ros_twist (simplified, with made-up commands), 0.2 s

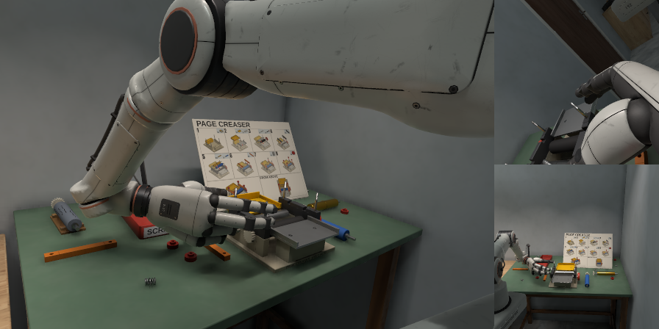R 628 -47 115, 22 -96 -16, -97 -23 2, 136, tips 22 -16 175, 33 148 177, 9 149 178, -14 57 94, -30 56 85. Base. Camera 55 247 335, 87 -45 -20, -44 -89 8

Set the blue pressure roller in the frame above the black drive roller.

twist: {linear: {x: -0.044, y: 0.029, z: 0.102}, angular: {x: -0.06, y: 0.14, z: 0.08}}
gripper: {position: 0.133}
thumb: {thumb_x: 0.000, thumb_y: 0.038, thumb_z: 0.006}
index: {index_x: 0.000, index_y: -0.031, index_z: 0.003}
middle: {middle_x: 0.000, middle_y: -0.030, middle_z: 0.000}
ring: {ring_x: 0.000, ring_y: 0.000, ring_z: 0.000}
little: {little_x: 0.000, little_y: 0.000, little_z: 0.000}
cmd_vel: {linear: {x: 0.000, y: 0.000}, angular: {z: 0.00}}
